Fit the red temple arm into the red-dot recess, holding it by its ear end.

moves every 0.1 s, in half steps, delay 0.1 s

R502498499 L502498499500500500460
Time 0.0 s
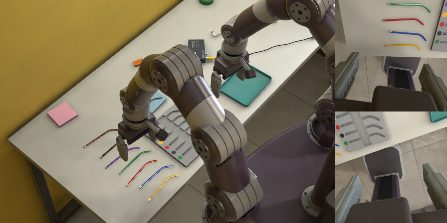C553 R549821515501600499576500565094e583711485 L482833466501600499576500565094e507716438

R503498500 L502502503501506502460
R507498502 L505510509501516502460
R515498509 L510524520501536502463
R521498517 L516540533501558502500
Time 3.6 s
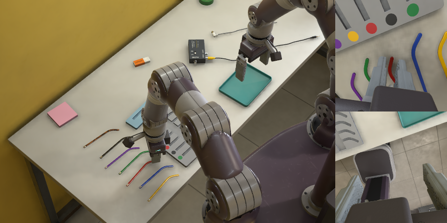C553 R568821531501600499576500565094e591711492 L493883489500600500524500403017e505760466

L502508499
L500508497
L500508497
L502508499
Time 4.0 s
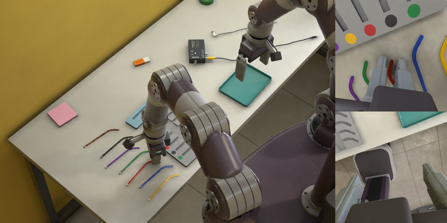C553 R568821531501600499576500565094e591711492 L493885489500600500524500403017e505762466

L500508500
L499508498
L500508497
L500498497
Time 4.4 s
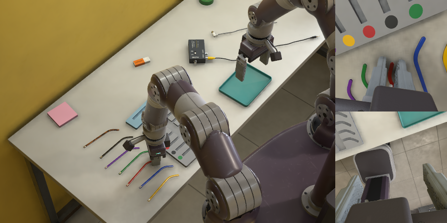C553 R568821531501600499576500565094e591711492 L493887489500600500524500403017e505764466

hold
hold
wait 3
L502498499
L503498500
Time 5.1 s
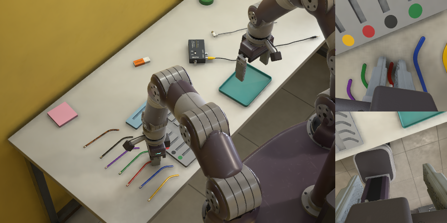C553 R568821531501600499576500565094e591711492 L493887489500600500524500403017e505764466

L503496500500500500496
L503496500
hold
hold
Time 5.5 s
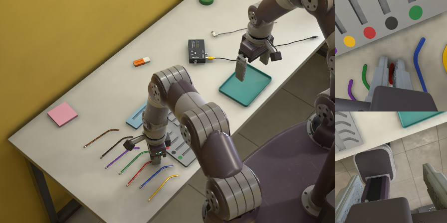C553 R568821531501600499576500565094e591711492 L494886489500600500524500403013e505763467

L500498497500500500487
hold
hold
hold
hold
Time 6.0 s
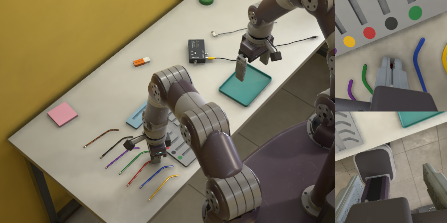C553 R568821531501600499576500565094e591711492 L494886489500600500524500403005e505763467

L502490499
L502478499
L500468497
L500464497
